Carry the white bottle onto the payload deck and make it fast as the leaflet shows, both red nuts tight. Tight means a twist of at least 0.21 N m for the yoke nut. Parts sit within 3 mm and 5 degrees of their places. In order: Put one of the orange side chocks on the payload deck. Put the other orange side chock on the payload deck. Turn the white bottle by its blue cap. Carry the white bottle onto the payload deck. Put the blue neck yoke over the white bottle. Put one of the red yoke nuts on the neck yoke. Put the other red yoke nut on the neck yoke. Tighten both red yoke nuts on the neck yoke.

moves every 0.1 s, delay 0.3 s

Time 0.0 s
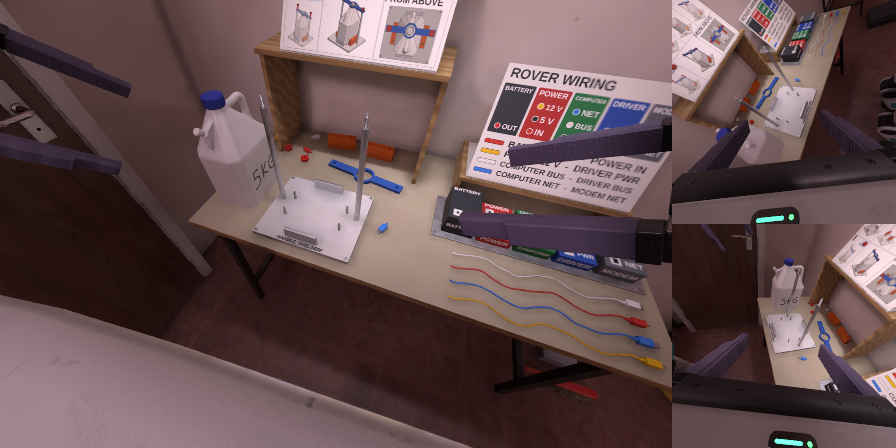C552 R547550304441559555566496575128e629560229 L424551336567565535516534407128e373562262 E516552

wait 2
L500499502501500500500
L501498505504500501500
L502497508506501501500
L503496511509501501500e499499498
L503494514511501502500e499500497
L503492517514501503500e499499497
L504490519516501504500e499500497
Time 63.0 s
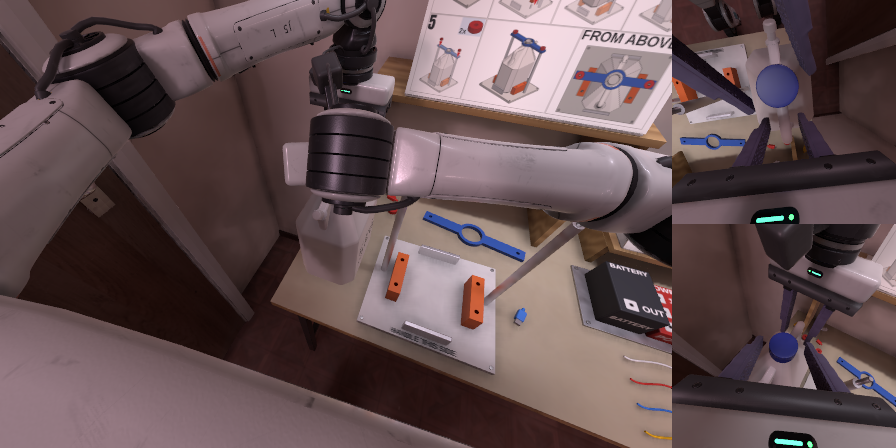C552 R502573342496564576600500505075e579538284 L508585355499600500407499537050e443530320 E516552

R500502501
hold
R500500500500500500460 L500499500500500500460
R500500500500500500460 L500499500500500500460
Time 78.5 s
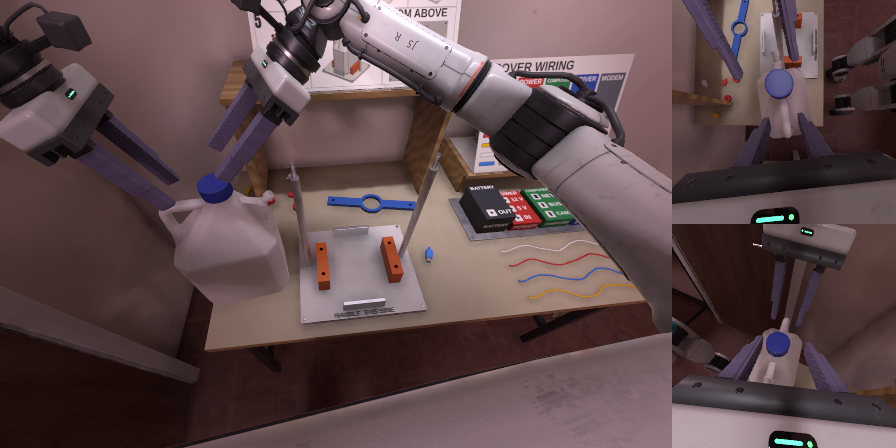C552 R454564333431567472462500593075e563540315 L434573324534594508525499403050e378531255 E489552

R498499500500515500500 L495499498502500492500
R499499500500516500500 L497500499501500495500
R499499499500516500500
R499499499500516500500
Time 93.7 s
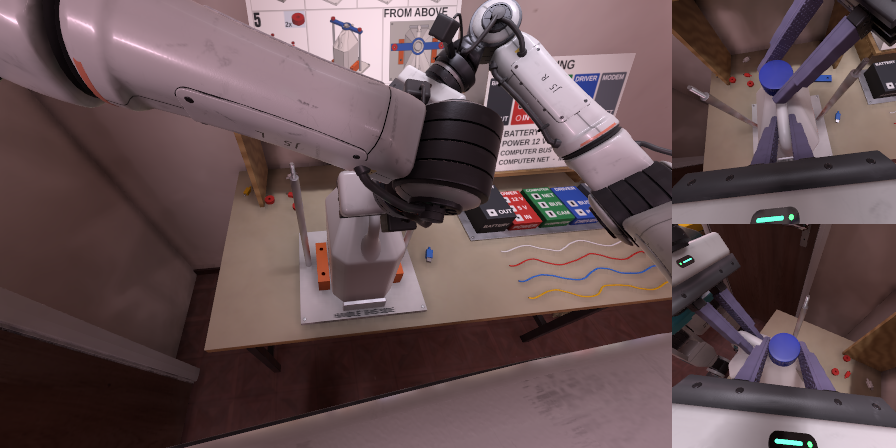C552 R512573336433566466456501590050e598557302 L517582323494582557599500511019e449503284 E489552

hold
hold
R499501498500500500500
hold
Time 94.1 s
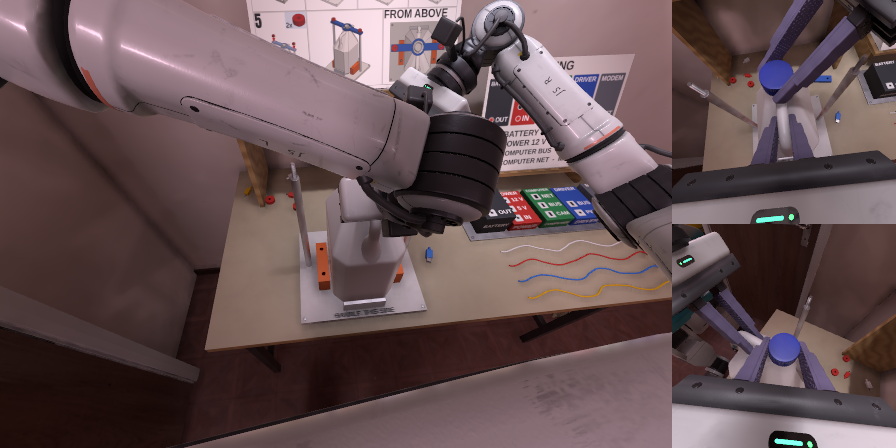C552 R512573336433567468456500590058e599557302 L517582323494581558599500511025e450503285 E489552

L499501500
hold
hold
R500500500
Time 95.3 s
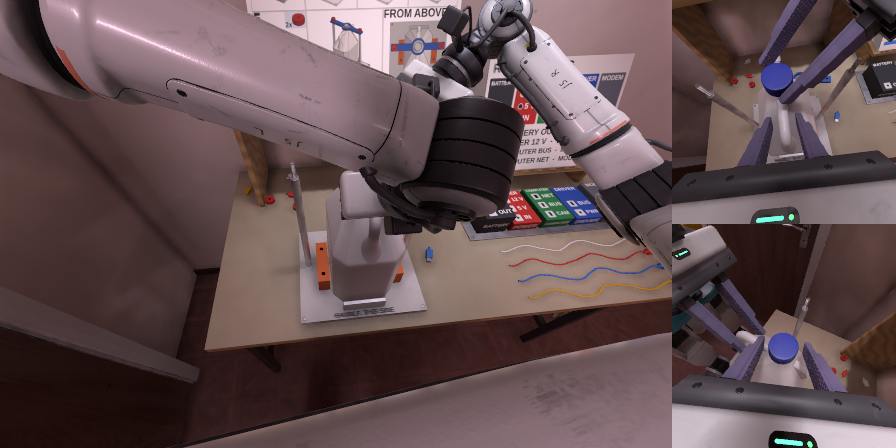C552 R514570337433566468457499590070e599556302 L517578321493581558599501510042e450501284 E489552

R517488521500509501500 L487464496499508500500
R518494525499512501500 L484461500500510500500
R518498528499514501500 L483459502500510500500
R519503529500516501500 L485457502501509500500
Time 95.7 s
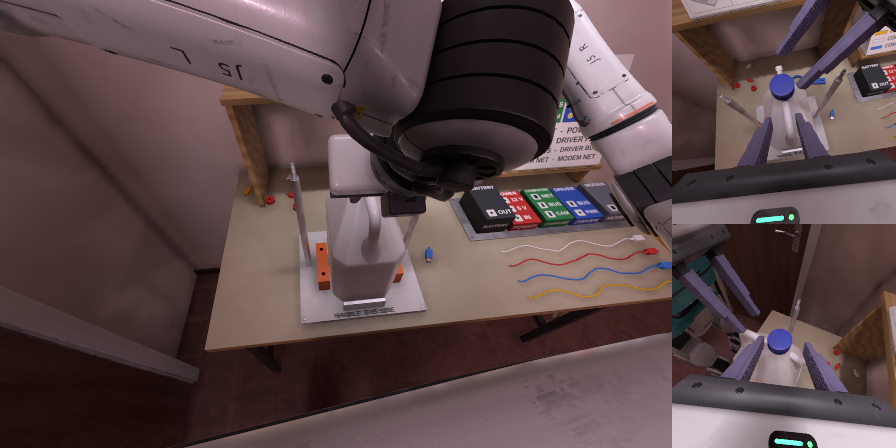C552 R521562342430566472463500593082e600552303 L515565318498581558600500505042e445495281 E489552

R520508528500516500500 L488455501501507500500
R520514527500516499500 L491454500501505501500
R519518526501515498500 L494455499500503500500
R518523524501515497500 L496459499500501500500
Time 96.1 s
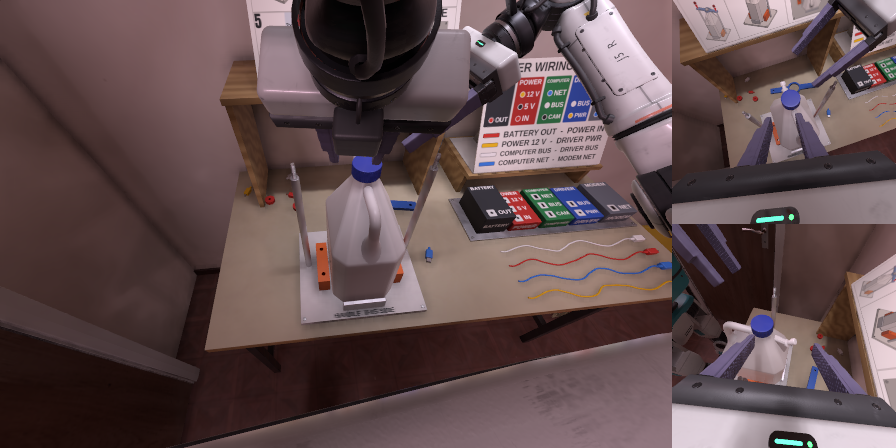C552 R529562354425564487484500599104e605550300 L508547318507581559599499490042e430490276 E489552

R517528522500516496500 L497465499
R516533520499516496500 L499475499499500501500
R515537519499515495500 L499484499
R513541518499515495500 L500493500
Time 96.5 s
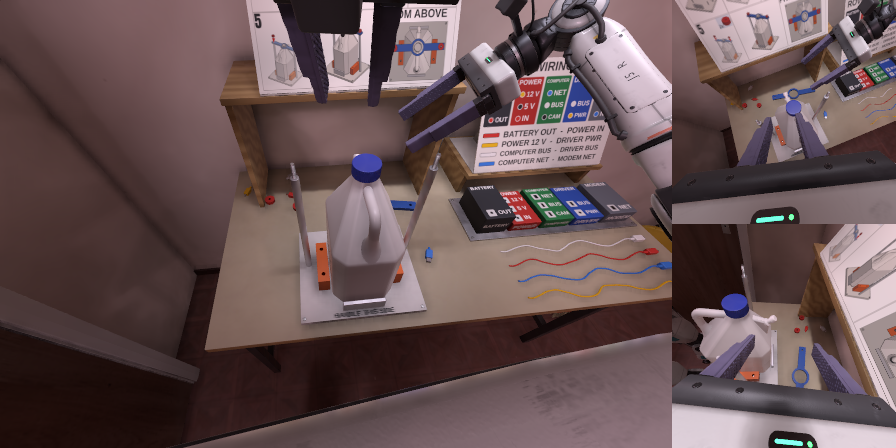C552 R537571365426567505507500600104e609552296 L505528318509581559599500486042e425485271 E489552

R511542517499515495500
R508544516499515495500
R505544515499514496500
R502544514500514498500
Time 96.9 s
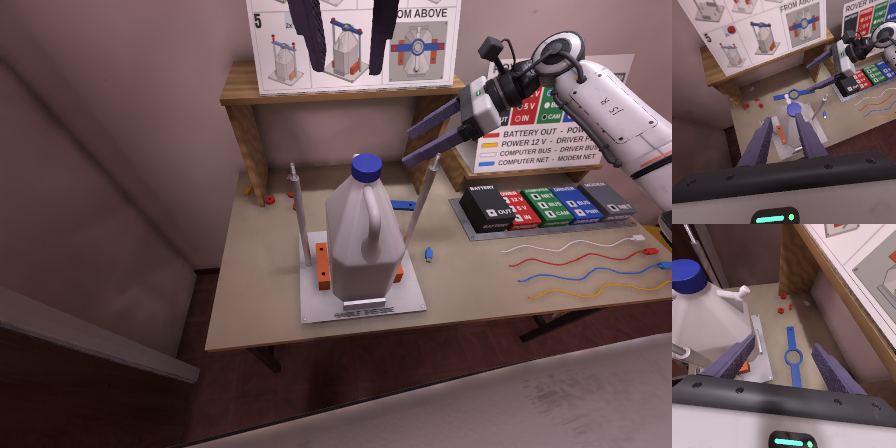C552 R543588374434572520530501596104e613556292 L505522317508581558599500486042e426482269 E489552

R499543514500514499500
R495542512501513501500
R492542511502512502500
R489542509503511504500
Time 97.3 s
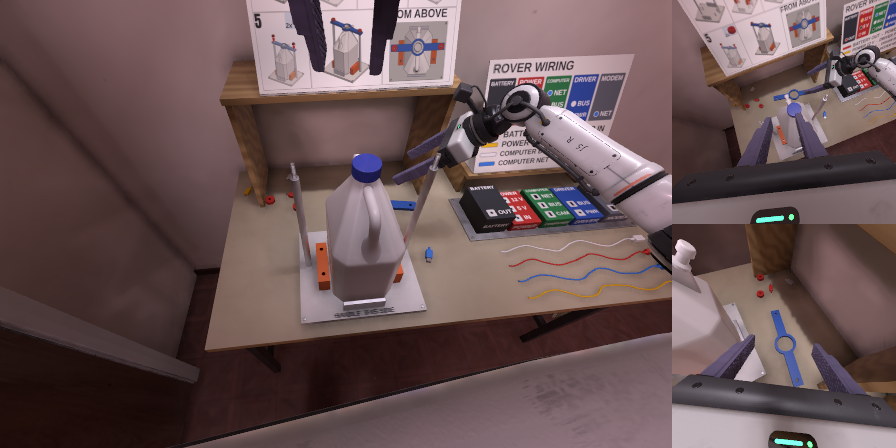C552 R545607380443575532549500587104e613561289 L505522317508581558599500486042e426482269 E489552

R487540508505510505500
R487535505505509505500
R488528503505507505500
R492519502504505504500
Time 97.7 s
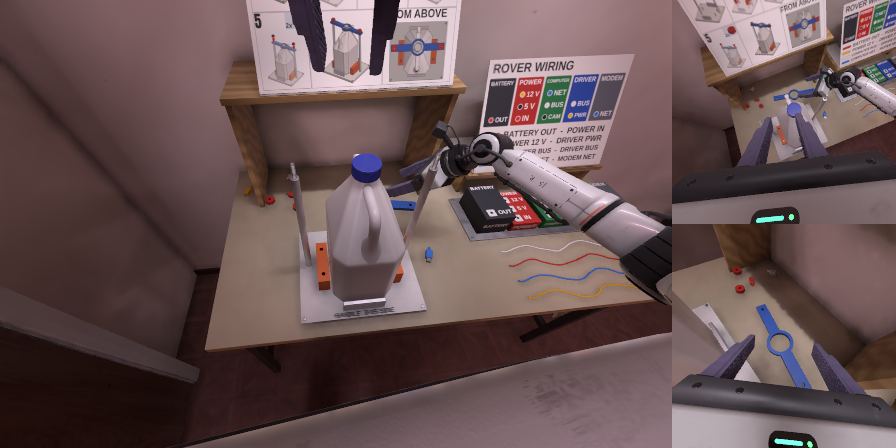C552 R541626385446572544564501577104e610569288 L505522317508581558599500486042e426482269 E489552

R495512501503503503500
R498505501
R499502500
hold
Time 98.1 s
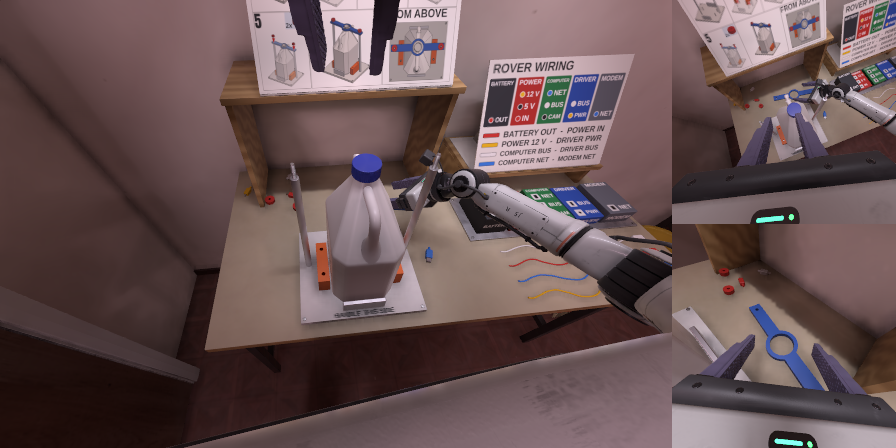C552 R537636386446565553571500571104e606577284 L505522317508581558599500486042e426482269 E489552

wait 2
R498503501
R496507504
R493512507
R491516509
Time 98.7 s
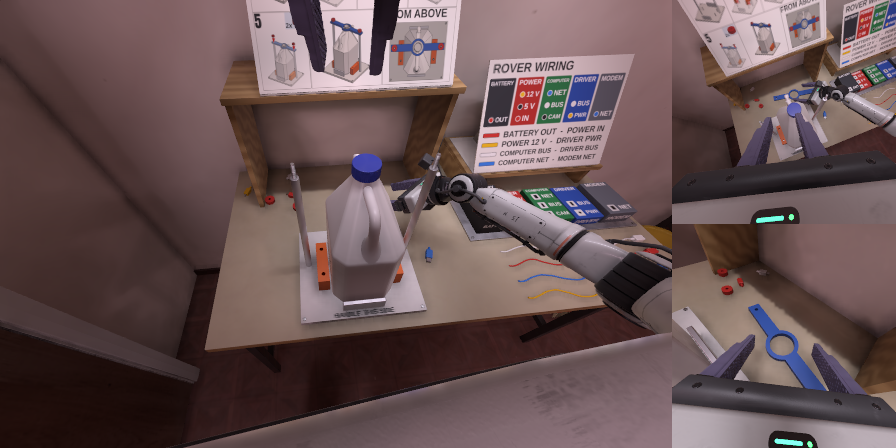C552 R536638386446564554571500570104e606578284 L505522317508581558599500486042e426482269 E489552

R490518509
R491516509500499499500
R493513507
R495510506
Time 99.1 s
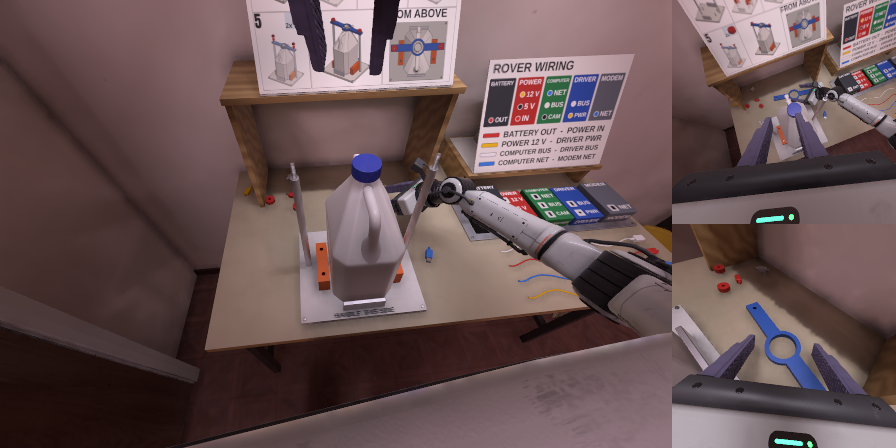C552 R533643389446564554571501571104e601580286 L505522317508581558599500486042e426482269 E489552

R496507504
R498505503
hold
hold
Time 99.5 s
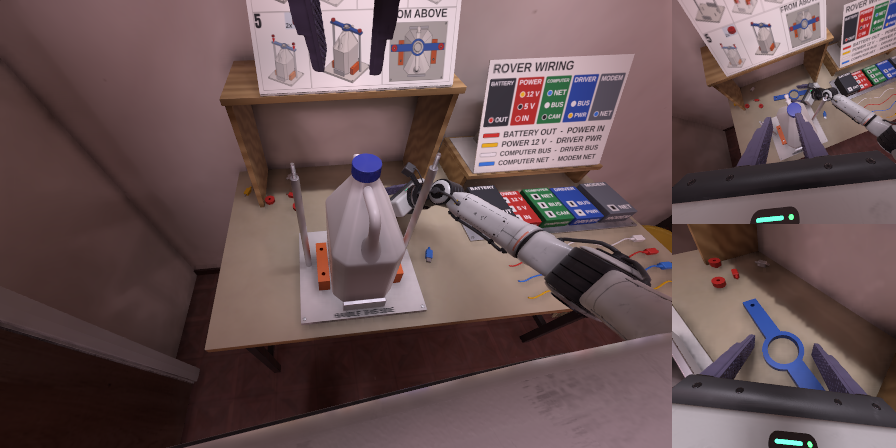C552 R530649392446565553570500571104e593583289 L505522317508581558599500486042e426482269 E489552

hold
R500500500500501500460
R500500500500500500460
R500500499500500500460
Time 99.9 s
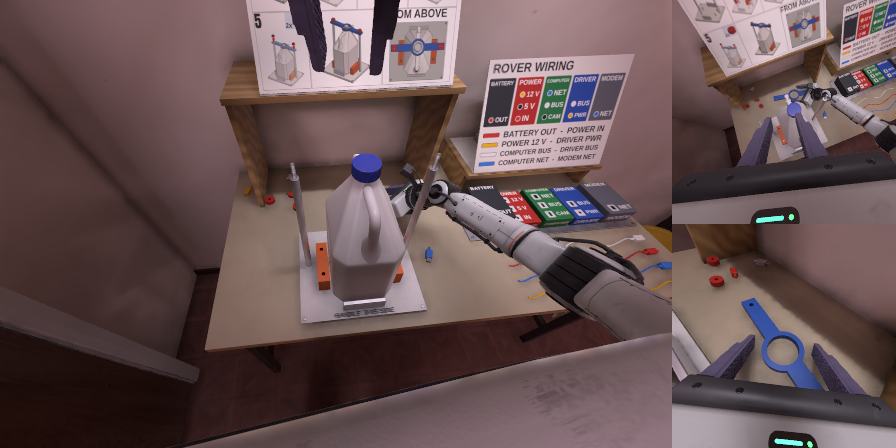C552 R529650393446565554570500571104e592583290 L505522317508581558599500486042e426482269 E489552

R500500500
R500501500500500500460
R500500500500500500460
R500500500500500500490
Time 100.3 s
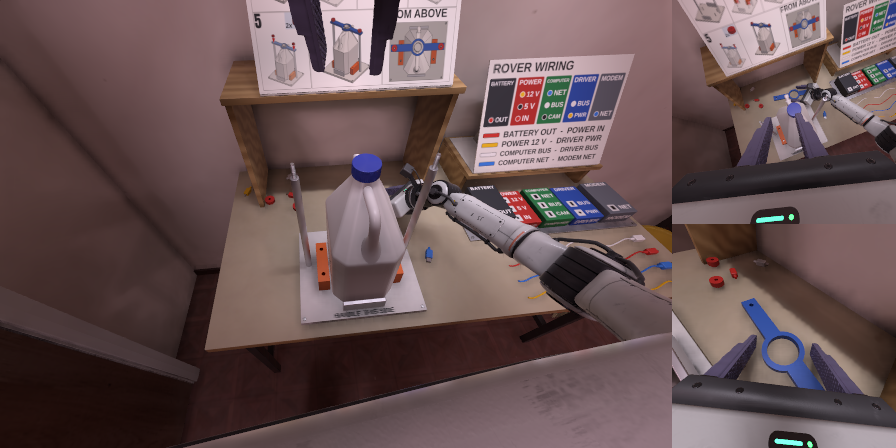C552 R529650392446565554570500571087e592583289 L505522317508581558599500486042e426482269 E489552

R500500500500500500490
R500500500500500500490
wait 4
R500497500
R500492500
R502482501
R504472501
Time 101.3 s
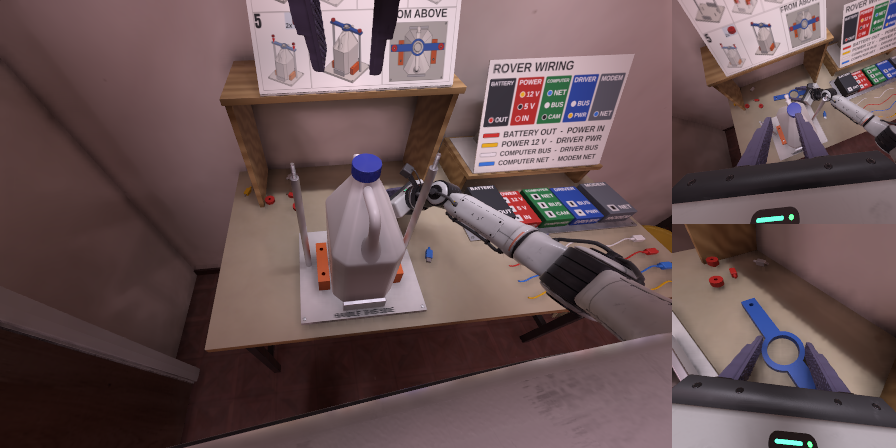C552 R529650392446565554571500571075e592583289 L505522317508581558599500486042e426482269 E489552

R507463501
R510457501500499501500
R513452500
R514450499
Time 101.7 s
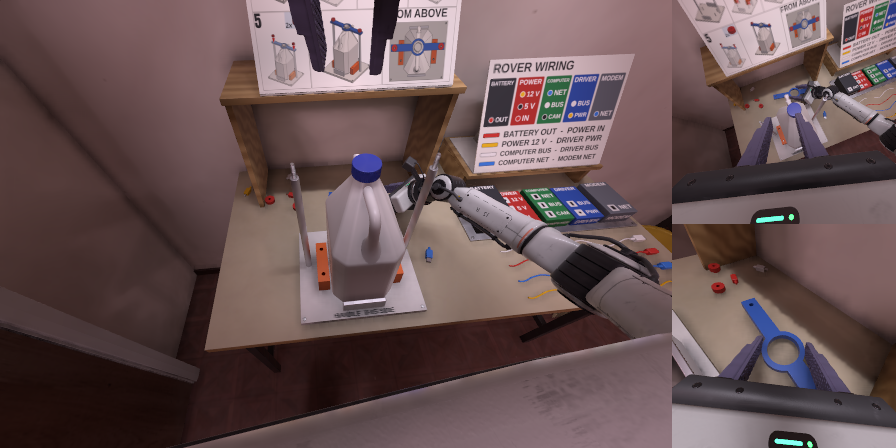C552 R531643393446565554571500571075e596580289 L505522317508581558599500486042e426482269 E489552

R513449498501499500500
R512449495
R510449493
R508450490
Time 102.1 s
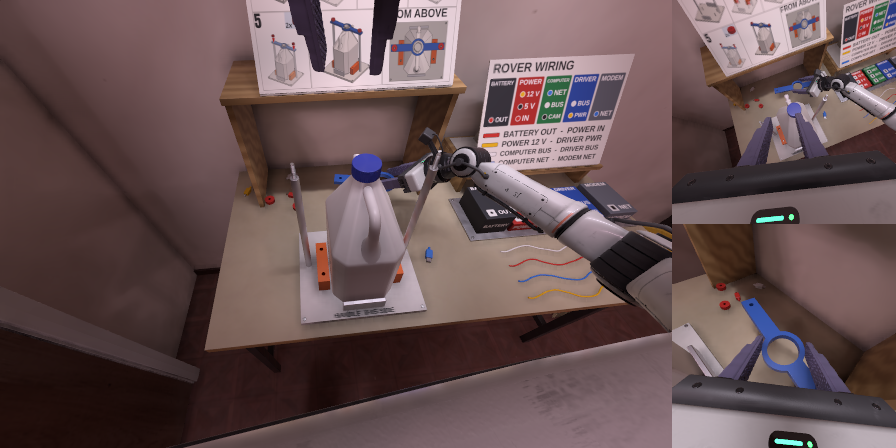C552 R536623392446565554570500571075e605572289 L505522317508581558599500486042e426482269 E489552

R504450487500499501500
R500450484
R497452480500498500500
R494454477500498500500
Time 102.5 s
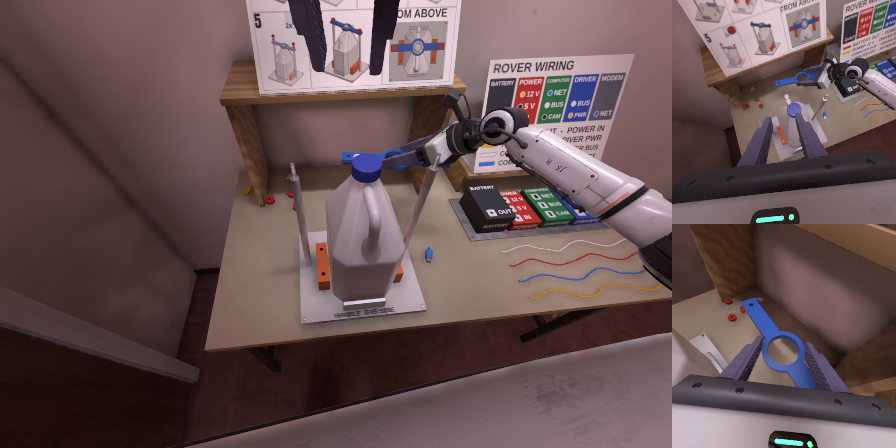C552 R540602389446565554570499572075e613564287 L505522317508581558599500486042e426482269 E489552

R490457473500498500500
R486459470500498501500
R483463468500497501500
R480467465500496500500
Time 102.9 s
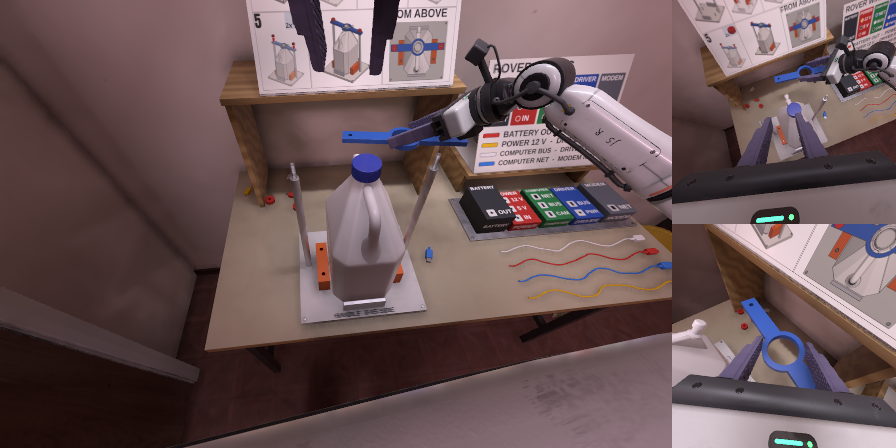C552 R540581381445565552568500573075e619556286 L505522317508581558599500486042e426482269 E489552

R477473463500496500500
R474478461500495501500
R472486459500494501500
R471493458499494500500
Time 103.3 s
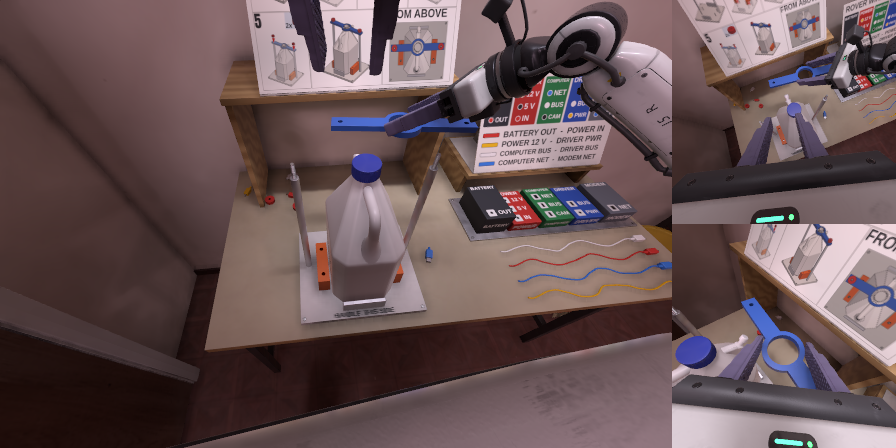C552 R533565367443565550566499575075e621551285 L505522317508581558599500486042e426482269 E489552

R473498462499495500500
R477502468500495501500
R484503477500496501500
R490502485
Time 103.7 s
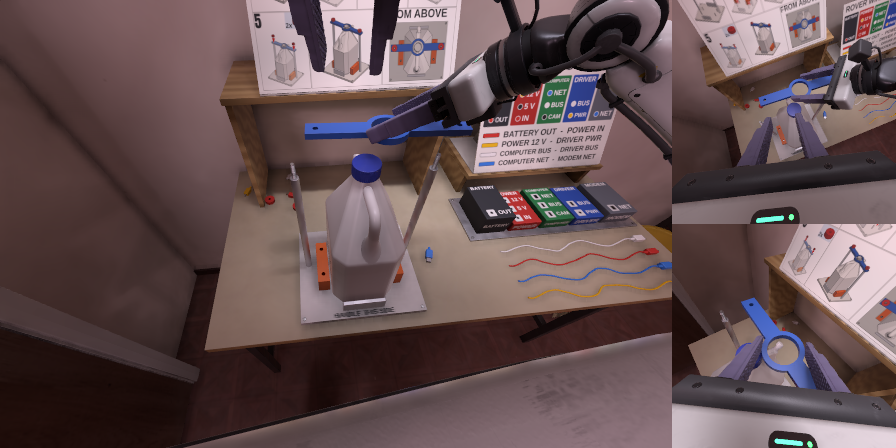C552 R521559349439565546560500580075e621549286 L505522317508581558599500486042e426482269 E489552

R495500493500498500500
hold
hold
R501501500500501500500
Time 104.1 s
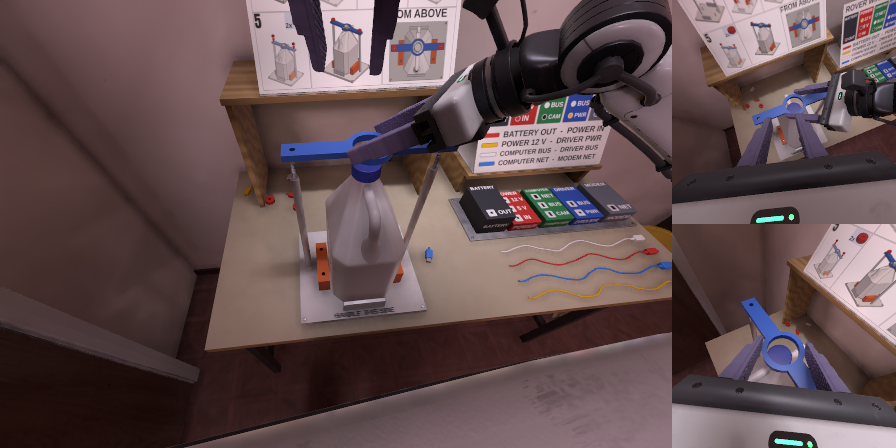C552 R514560338437565543556500583075e619550287 L505522317508581558599500486042e426482269 E489552

R501502500
R500504499
R500505499500500500500
R500505500
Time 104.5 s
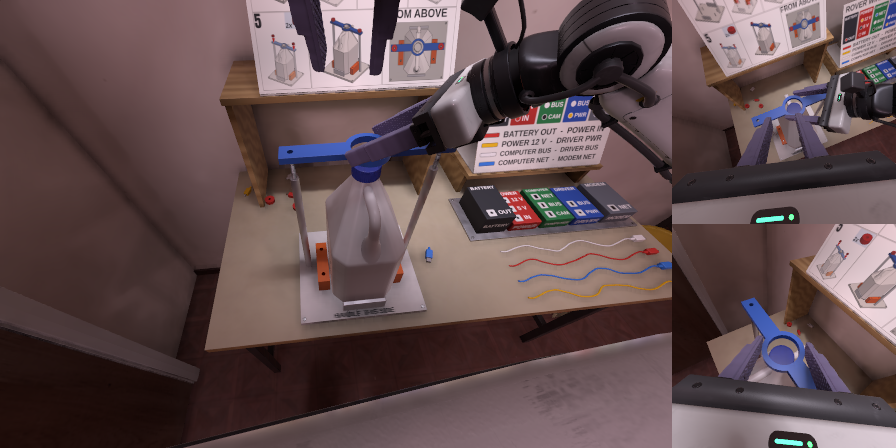C552 R513560338437565542556500583075e619550287 L505522317508581558599500486042e426482269 E489552

R500506500
R500507500e503500497
R500506499e503499497
R500504500e502499498
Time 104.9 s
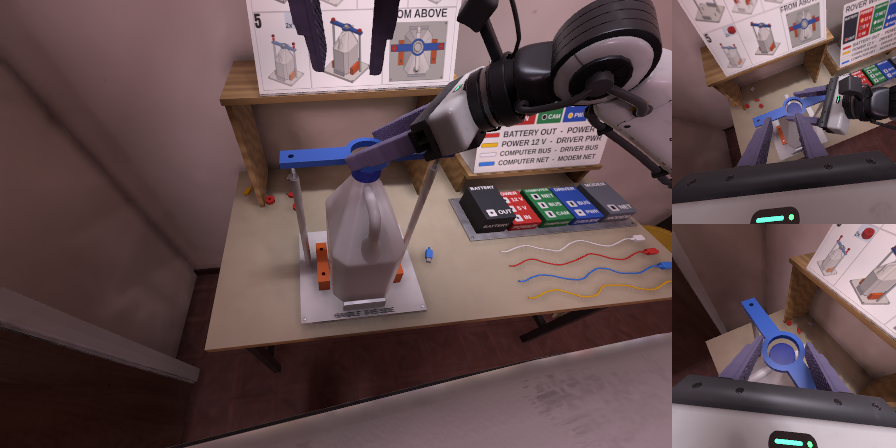C552 R513562338437565543556500583075e620551286 L505522317508581558599500486042e426482269 E489552

R501503500
hold
hold
hold
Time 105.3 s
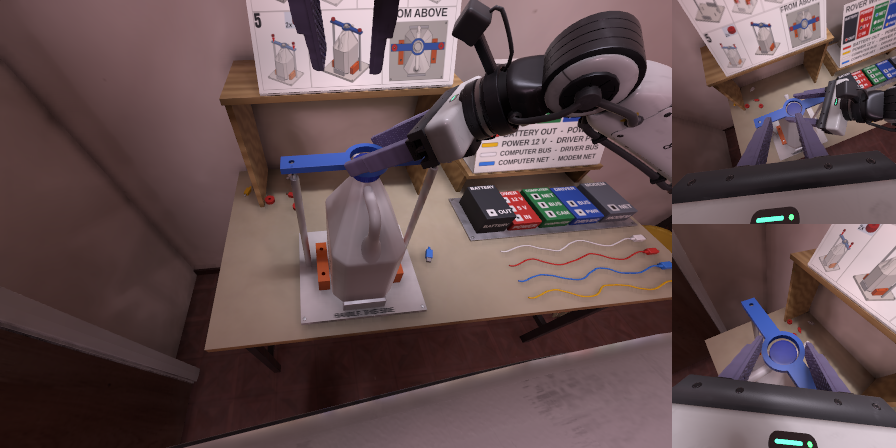C552 R513565338437565543556500583075e621551285 L505522317508581558599500486042e426482269 E489552

R500502500
R500504500
R500508499
R500511499499500500519
R500509500
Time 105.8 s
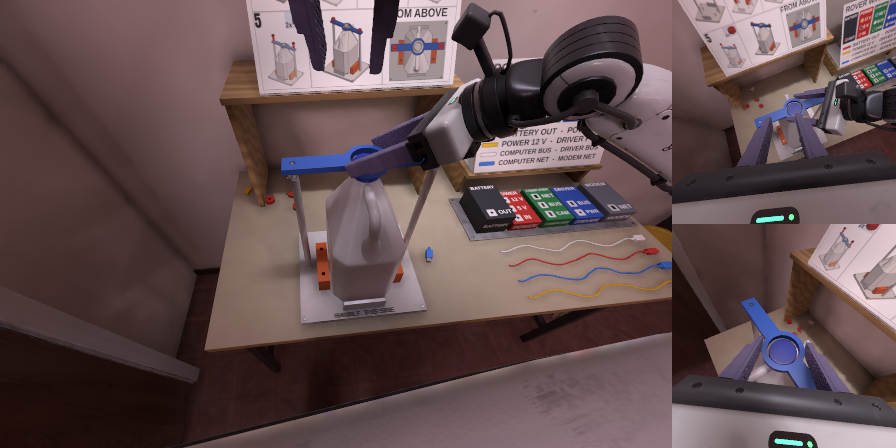C552 R514566338437565543556500583075e621551285 L505522317508581558599500486042e426482269 E489552

R500505501
R500503500
hold
hold
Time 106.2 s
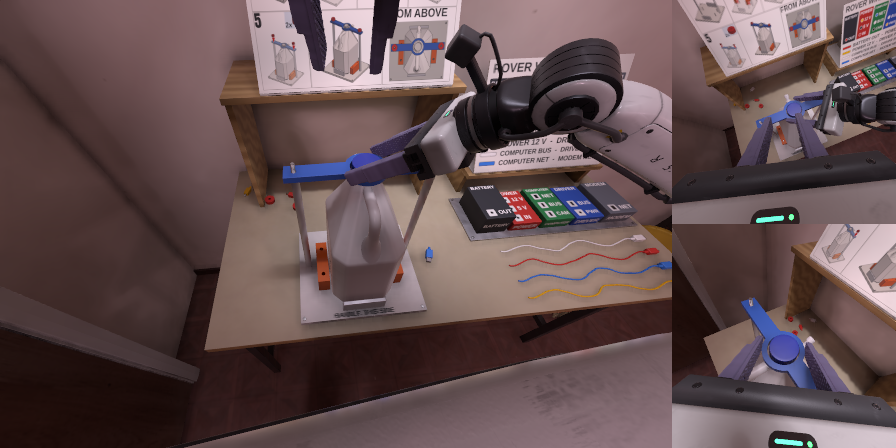C552 R513570338437565542556501583076e622552284 L505522317508581558599500486042e426482269 E489552

hold
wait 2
R501497499
R503494498
R505489497
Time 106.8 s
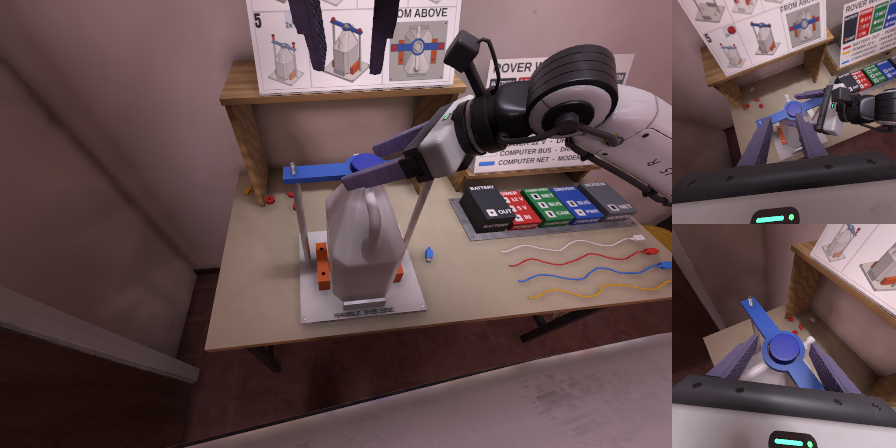C552 R513571338437565542556501583094e622552284 L505522317508581558599500486042e426482269 E489552

R507485496501500500500
R510481496
R512479499500501500500
R514480503
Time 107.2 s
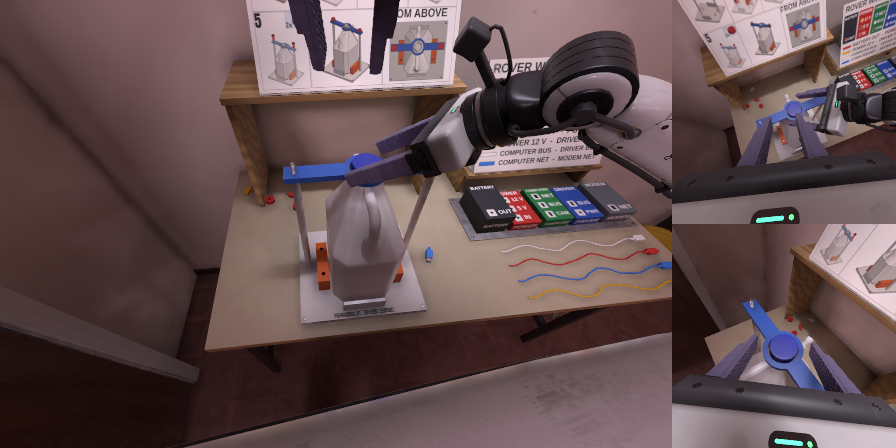C552 R515567337437565542556501583094e622551283 L505522317508581558599500486042e426482269 E489552

R514480507500501500500
R513484509
R511487509500501500500
R508491507
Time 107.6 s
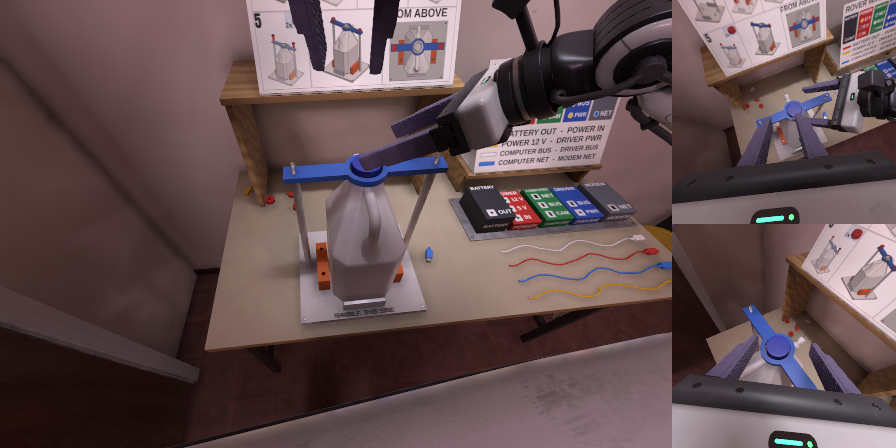C552 R520558337437565543557500582094e625547281 L505522317508581558599500486042e426482269 E489552

R504494505
R502497502
hold
R500500500
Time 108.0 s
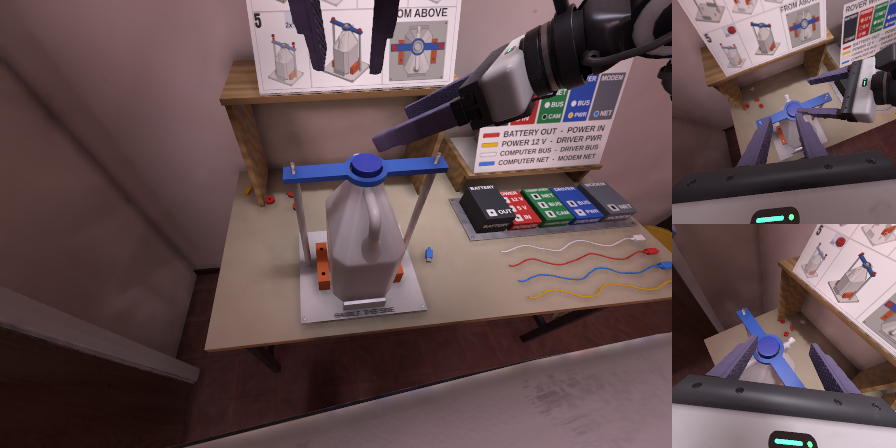C552 R525553341438565544558500582094e626545281 L505522317508581558599500486042e426482269 E489552

hold
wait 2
B500500496
B500500484
B500500467
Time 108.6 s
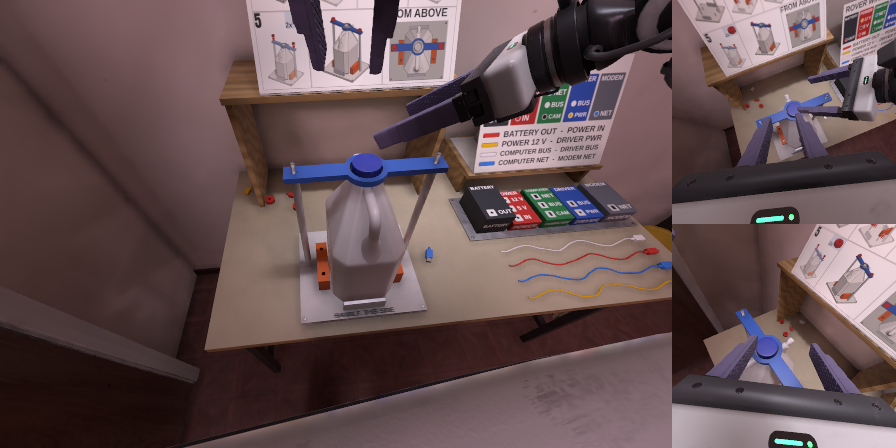C552 R525553341438565544558500582094e626545281 L505522317508581558599500486042e426482269 E489552

R502500500 B500500451
L502500500 B500500441
B500500435
B500500435
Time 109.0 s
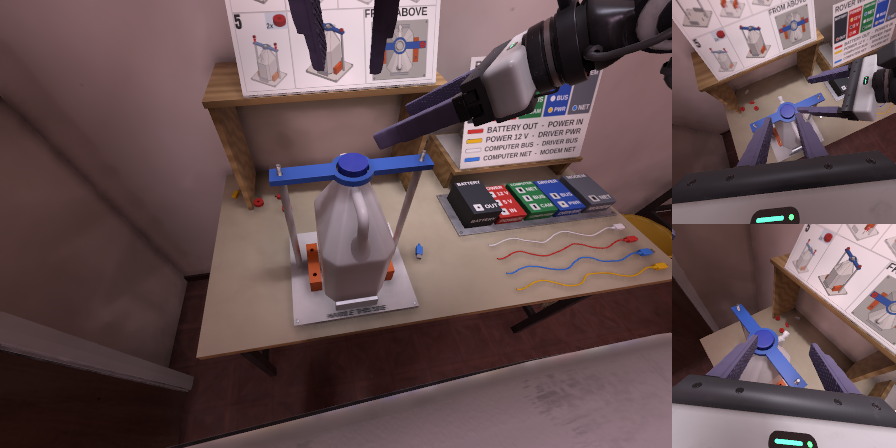C552 R525553341438565544558500582094e624545283 L505522317508581558599500486042e426482268 E489552

B500500441
B500500451
B500500465
L499500500 B500500481
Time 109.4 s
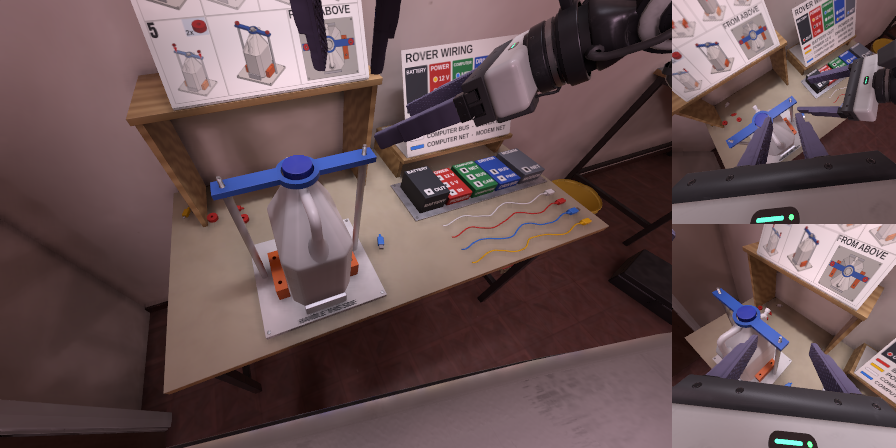C552 R525553341438565544558500582094e624544283 L505522317508581558599500486042e425482268 E489552

R499500500
R498500500 L498500500
hold
hold
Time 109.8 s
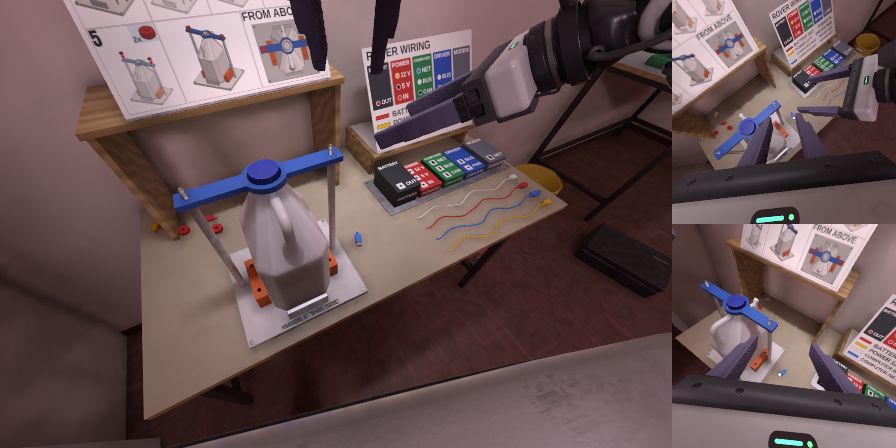C552 R525553341438565544558500582094e626544281 L505522317508581558599500486042e427482269 E489552

hold
L496503502500499500460
L490506506500497500460
L482511511499495500460
L475516514499494500500
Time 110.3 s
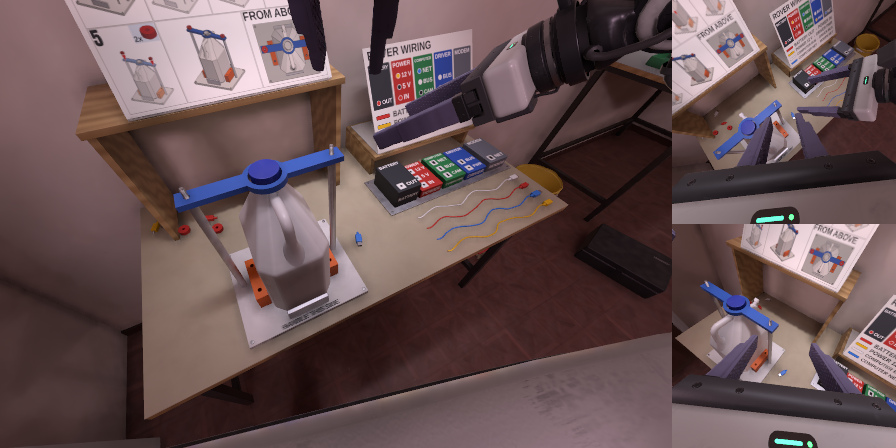C552 R525553341438565544558500582094e626545281 L505522317508581558599500486042e426482269 E489552

L468521518499493501466
L463523520499492501500
L461525521500492501500
L461526520500492501500
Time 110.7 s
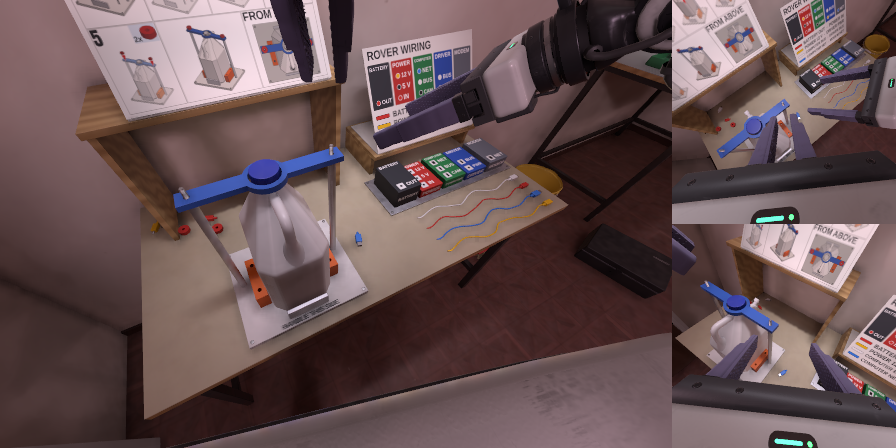C552 R525553341438565544558500582094e626545281 L498527322505582558600500492012e422485270 E489552

L462526519499492501500
L462526519499493501500
L462526518500495501500
L463527518500495501500
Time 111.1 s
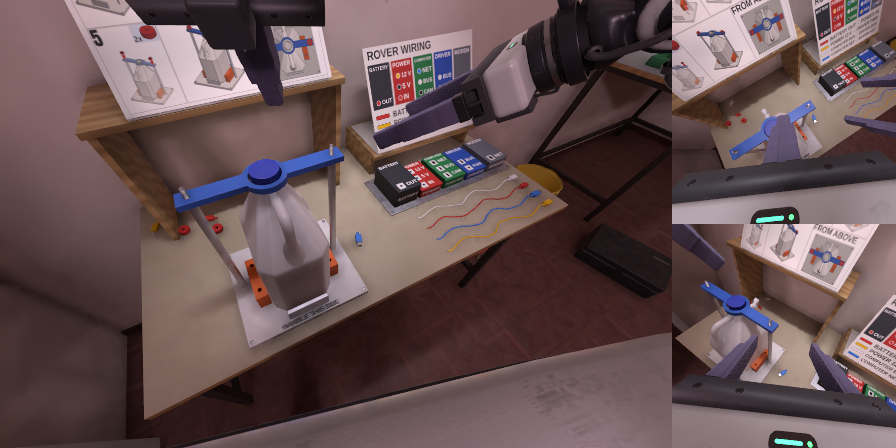C552 R525553341438565544558500582094e626545281 L481538330497582557600501504000e412492271 E489552

L463528517500495501500
L463528516500496501500
L463529515e480516492
L464529515501498501500
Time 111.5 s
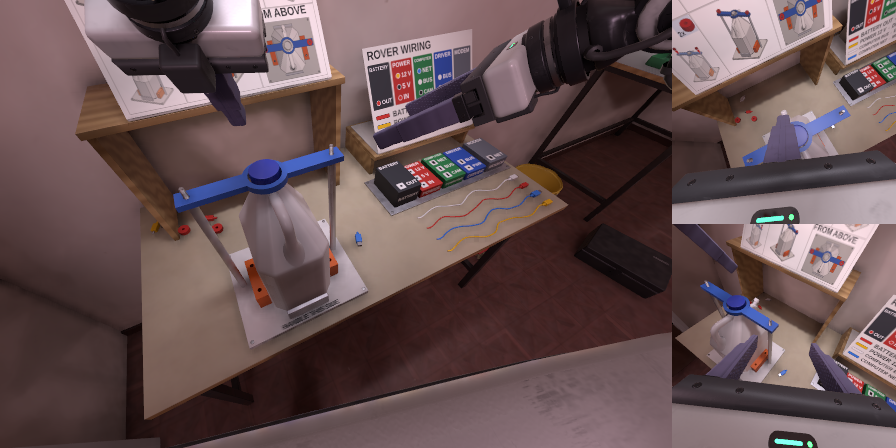C552 R525553341438565544558500582094e626545281 L465549339491583556599502513000e403499270 E489552

L464530514
L465531513
L465532512501499501500
L466533511
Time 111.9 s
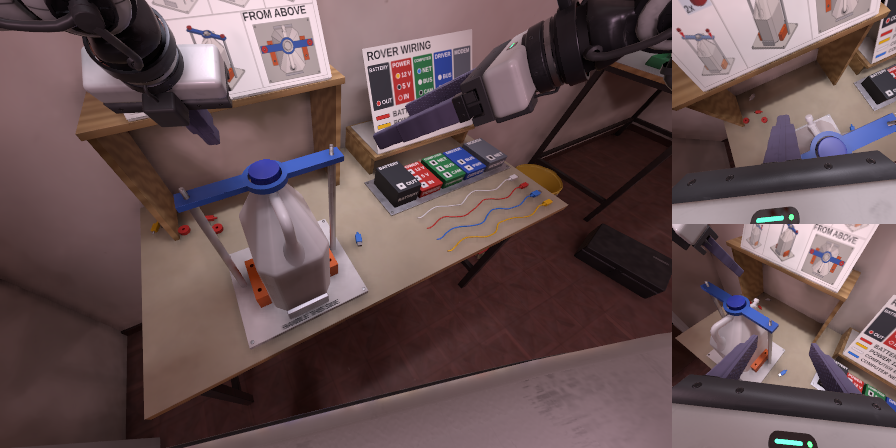C552 R525553341438565544558500582094e626545281 L448562346487582555598504517000e394507267 E489552

L467534510501499501500
L467535510501499501500
L468536509501498501500e491515493
L469537508502498502500e493516495
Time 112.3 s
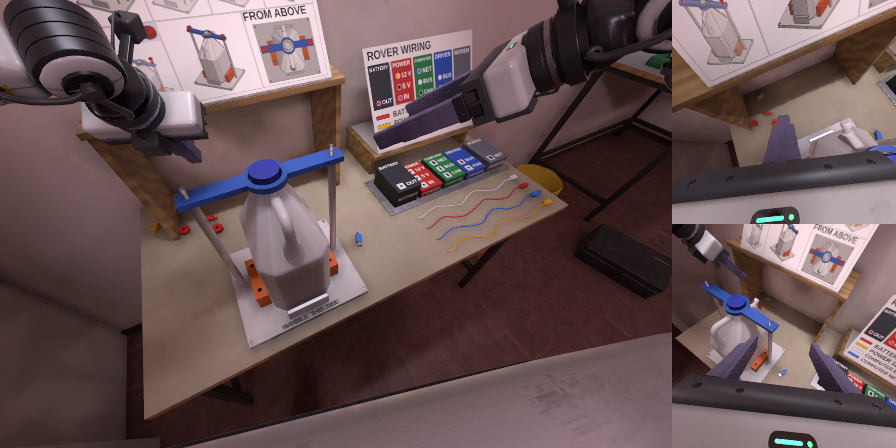C552 R525553341438565544558500582094e626545281 L433576351486582556598504519000e387516263 E489552

L470538507502497502500e495517497
L470539506502496501500
L472540506502495501500
L474541505503494502500
